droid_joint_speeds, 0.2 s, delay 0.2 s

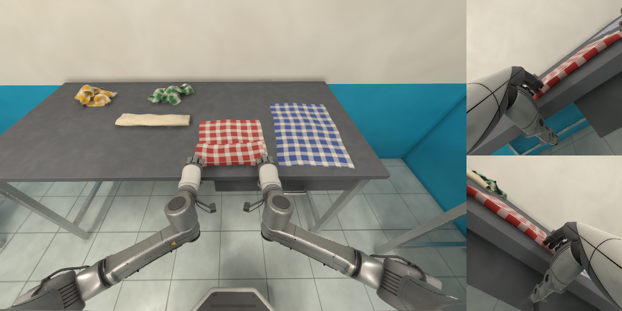R joints 15 31 -59 111 -42 -66 81, 573 -108 783, 57 0 -82, 82 1 57, 97, tips 9 -6 134, 25 107 136, 7 108 135, -12 108 131. L joints 11 31 -54 112 -43 -62 78, 570 132 784, 58 1 -82, -82 0 -58, 93, tips 10 3 134, 25 -106 135, 7 -106 135, -12 -106 132. Torso joints 690. Base. Head 0 48. Camera 132 0 1387, 67 0 -74, 0 -100 0

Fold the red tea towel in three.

[-0.06, 0.01, -0.01, -0.04, -0.25, 0.07, 0.18, 0.13, 0.002, -0.002, -0.003, 0.000, -0.013, -0.001, 0.000, -0.010, -0.001, 0.000, 0.004, 0.000, -0.07, 0.00, 0.00, -0.05, -0.28, 0.08, 0.15, 0.16, 0.001, 0.004, -0.005, 0.004, 0.008, -0.001, 0.000, 0.009, 0.000, 0.000, -0.013, -0.005, -0.003, 0.000, 0.000, 0.00, 0.00, 0.00]
